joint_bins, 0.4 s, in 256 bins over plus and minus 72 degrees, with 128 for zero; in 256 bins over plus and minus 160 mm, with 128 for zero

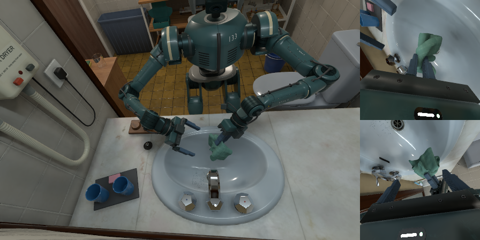R joints 49 50 -41 103 100 -70 -36, 486 -141 148, 16 75 -64, -97 26 6, 110. L joints 81 29 -85 102 78 -55 95, 485 -35 115, 24 -55 -80, -28 75 -60, 13. Torso joints 342. Base. Camera 821 -111 787, -57 -11 -81, 1 99 -15

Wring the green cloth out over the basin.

125 119 121 127 117 135 131 254 128 128 128 128 128 128 128 16 128 128 128 128
